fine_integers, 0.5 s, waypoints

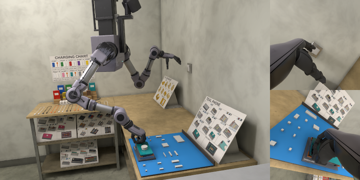R 263 -367 40, 0 1 -100, 99 14 0, 0, tips 15 40 107, 21 50 108, 5 44 71, -11 40 63, -27 37 57. L 481 344 444, 35 24 -91, -93 1 -35, 96, tips 15 12 123, 26 -105 124, 5 -106 125, -16 -106 122, -40 -102 103. Base. Camera 474 -1578 665, -18 96 -22, 98 17 -5
26278,-36715,4039,-20553,-23746,-93,0,1525,3951,10681,2112,4973,10814,500,4370,7118,-1137,4010,6316,-2706,3748,5730,48079,34408,44372,-19487,18872,-1188,9600,1501,1200,12308,2592,-10545,12443,500,-10621,12530,-1612,-10634,12168,-3973,-10203,10318,0,0,0

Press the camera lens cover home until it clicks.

26042,-36969,6758,-20538,-23701,19,0,1620,4031,10755,2114,4853,10821,500,4369,7107,-1131,4012,6305,-2703,3750,5721,48009,34531,44435,-19482,18873,-1174,9600,1500,1194,12310,2592,-10540,12445,500,-10616,12531,-1612,-10633,12168,-3972,-10201,10319,-6,15,0
